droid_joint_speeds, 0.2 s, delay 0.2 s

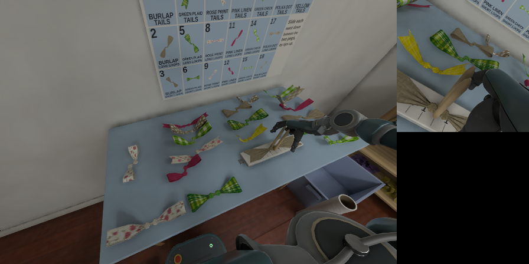R joints 65 109 -87 102 122 -35 -28, 374 -505 924, 1 16 -99, 100 9 3, 96, tips 15 -12 123, 24 105 124, 6 104 125, -10 40 66, -21 39 59. Torso joints 689. Base. Head -17 49. Camera 125 -29 1408, 63 -19 -75, -30 -96 0

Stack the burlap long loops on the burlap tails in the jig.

[0.01, -0.01, -0.02, -0.03, 0.03, -0.01, -0.03, 0.00, 0.000, 0.000, 0.000, 0.000, 0.000, 0.000, 0.000, 0.000, 0.000, 0.000, 0.000, 0.000, 0.000, 0.000, 0.000, 0.000, 0.000, -0.033, 0.00, 0.00, 0.00]
